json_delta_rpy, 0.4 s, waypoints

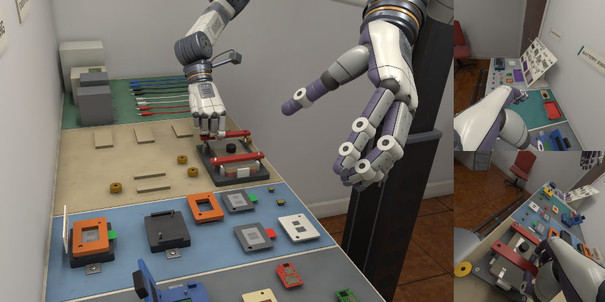R 370 -95 49, -4 -1 -100, 3 100 -1, 7, tips 18 31 107, 18 62 108, 6 45 63, -10 43 56, -22 42 51. L 448 428 306, 70 -12 -70, -3 -99 13, 96, tips 15 12 123, 21 -106 124, 4 -106 125, -13 -107 122, -28 -104 102. Base. Camera 674 750 480, -33 -83 -46, -93 36 3

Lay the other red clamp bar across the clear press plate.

{"right": {"position": {"x": -0.5, "y": 0.7, "z": -9.3}, "grip": 0.00, "thumb": {"thumb_x": 0.6, "thumb_y": 10.7, "thumb_z": -5.6}, "index": {"index_x": 2.1, "index_y": -12.1, "index_z": -6.5}, "middle": {"middle_x": 0.0, "middle_y": 0.0, "middle_z": -0.1}, "ring": {"ring_x": -0.3, "ring_y": -0.5, "ring_z": 0.1}, "little": {"little_x": 0.5, "little_y": -0.4, "little_z": 0.4}}, "left": {"position": {"x": -0.1, "y": 0.0, "z": 0.0}}, "base": {"forward": 0.0, "left": 0.2, "turn_left": 0.0}}
